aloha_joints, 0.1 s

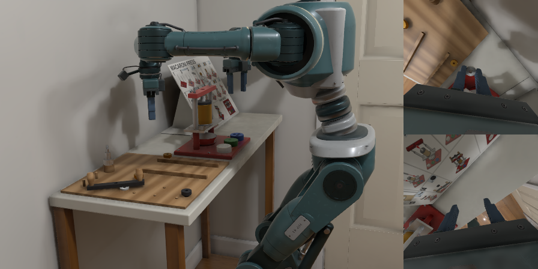R joints 103 85 -106 122 -91 87 -114, 348 -370 152, 0 0 -100, -48 -88 0, 59. L joints 92 22 -98 85 -88 83 -88, 500 73 139, 0 0 -100, 49 -87 0, 22. Torso joints 357. Base. Camera -170 1353 455, 35 -90 -26, -93 -36 -3
[1.609, 0.389, -1.704, 1.487, -1.530, 1.455, -1.536, 0.20, 1.803, 1.478, -1.857, 2.134, -1.585, 1.510, -1.988, 0.54, 0.357, 0.000, 0.000, 0.000]

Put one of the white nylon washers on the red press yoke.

[1.654, 0.313, -1.667, 1.518, -1.490, 1.504, -1.437, 0.00, 1.803, 1.479, -1.856, 2.135, -1.585, 1.511, -1.987, 0.54, 0.357, 0.000, 0.000, 0.000]
